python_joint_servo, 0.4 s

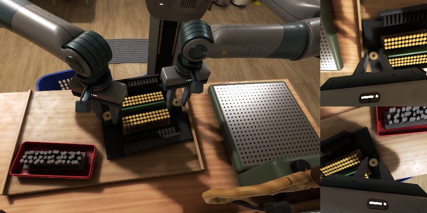R joints 95 40 -94 102 -86 89 -106, 612 -215 68, 0 0 -100, -22 -98 0, 41. L joints 97 18 -95 105 95 -86 105, 540 5 67, 0 0 -100, 31 -95 0, 41. Torso joints 696. Base. Camera 886 -91 590, -53 7 -85, -3 99 10
right.servo_j([1.666, 0.705, -1.632, 1.775, -1.505, 1.556, -1.850])
right.gripper.move(0.041)
left.servo_j([1.696, 0.312, -1.656, 1.841, 1.667, -1.494, 1.834])
left.gripper.move(0.041)
torso.move(0.696)
base.move(0.000, 0.000, 0.000)

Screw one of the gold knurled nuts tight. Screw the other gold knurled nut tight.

right.servo_j([1.661, 0.707, -1.628, 1.776, -1.505, 1.557, -2.702])
left.servo_j([1.714, 0.309, -1.681, 1.840, 1.682, -1.472, 2.684])
